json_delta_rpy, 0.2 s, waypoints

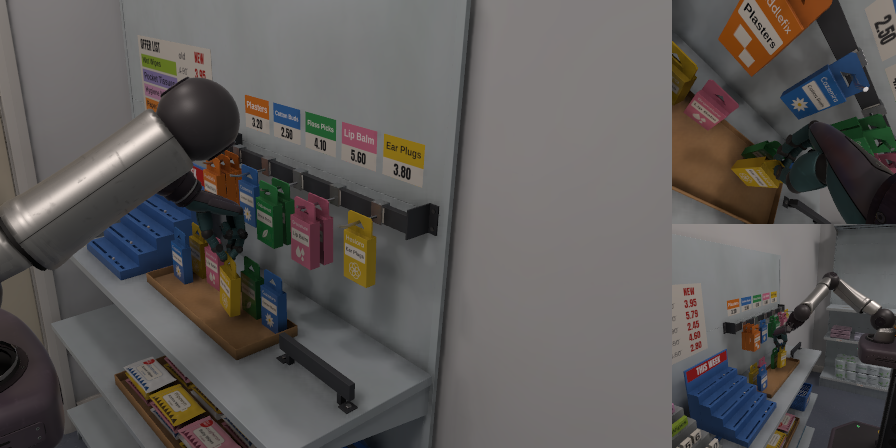R 537 201 142, 3 -26 -97, 100 -4 4, 0, tips 15 39 124, 24 54 125, 6 52 125, -10 40 65, -21 39 58. Base. Camera -1 -759 642, 60 71 -37, 77 -64 1

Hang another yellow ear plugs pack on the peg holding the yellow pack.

{"arm": {"position": {"x": -8.1, "y": -3.5, "z": 28.2}, "rotation": {"roll": -0.1, "pitch": 0.1, "yaw": 0.0}, "thumb": {"thumb_x": 0.8, "thumb_y": 10.7, "thumb_z": -3.8}, "index": {"index_x": -1.1, "index_y": -4.4, "index_z": -1.8}, "middle": {"middle_x": -0.4, "middle_y": -4.4, "middle_z": -2.2}, "ring": {"ring_x": 0.0, "ring_y": 0.0, "ring_z": -3.0}, "little": {"little_x": 1.0, "little_y": 1.0, "little_z": -3.0}}}
